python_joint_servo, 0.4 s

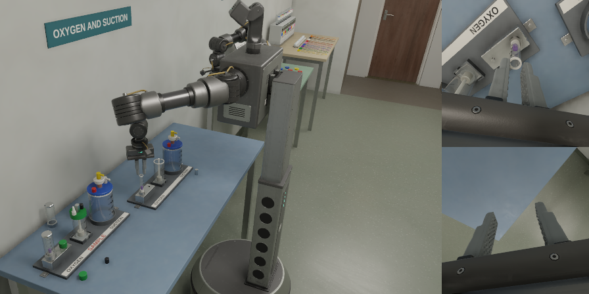R joints 113 66 -121 135 -77 0 -72, 358 -399 284, 0 0 -100, 75 -66 0, 52. L joints 85 54 -112 119 -68 -15 103, 402 353 162, 0 0 -100, 76 64 0, 16. Torso joints 883. Base. Camera -401 1607 1052, 30 -84 -46, -93 -36 6
right.servo_j([1.974, 1.146, -2.113, 2.355, -1.337, -0.002, -1.252])
right.gripper.move(0.052)
left.servo_j([1.488, 0.948, -1.954, 2.078, -1.191, -0.253, 1.790])
left.gripper.move(0.016)
torso.move(0.883)
base.move(0.000, 0.000, 0.000)

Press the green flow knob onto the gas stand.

right.servo_j([1.962, 1.147, -2.116, 2.351, -1.330, -0.013, -1.257])
left.servo_j([1.726, 0.964, -2.005, 2.202, -1.267, -0.103, 1.902])
torso.move(0.887)
